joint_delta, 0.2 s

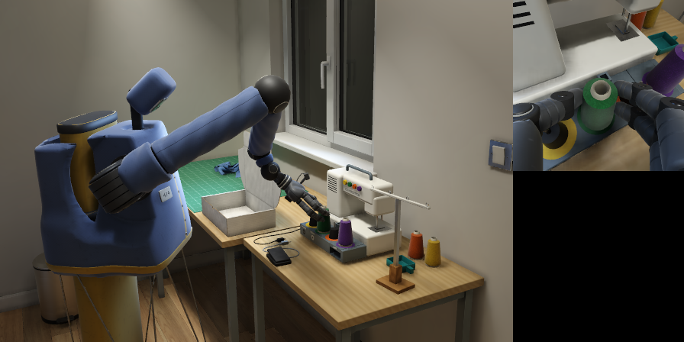R joints 121 -19 -113 111 -77 -25 -55, 656 303 134, 76 8 -65, 11 -99 1, 36, tips 0 -29 177, 15 27 178, -15 31 178. Torso joints 545. Camera 835 -1647 858, -21 94 -27, 98 21 -4

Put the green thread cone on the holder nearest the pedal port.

R500501500501501501499503t500498500i500502500m500502500
